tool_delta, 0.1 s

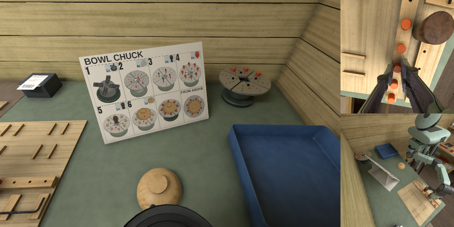R -580 428 170, 1 100 0, 21 0 -98, 16. Base. Head -2 45. Camera 1330, 0 71 71, 100 0 0

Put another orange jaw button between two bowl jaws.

R500500498500500500492 B500500500 E499500
